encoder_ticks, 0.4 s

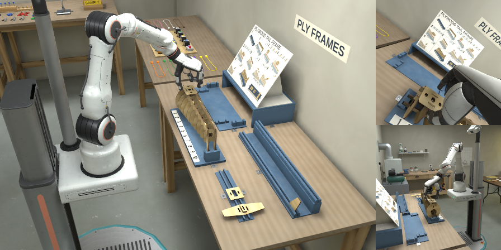R joints -48 13 108 -56 48 64, 522 387 192, 1 -1 -100, 100 1 1, 46, tips 22 20 176, 21 113 178, 9 62 105, -14 58 93, -30 56 84. Torso joints 549. Base. Camera 101 -1164 1051, 21 80 -56, 97 -26 0
1500,2190,3275,1410,2593,2775,46,22,20,176,21,113,178,9,62,105,-14,58,93,-30,56,84,549,0,0,2048

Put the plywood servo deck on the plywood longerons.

1571,2087,3344,1464,2576,2672,46,22,20,176,21,113,178,9,62,105,-14,58,93,-30,56,84,549,0,0,2048
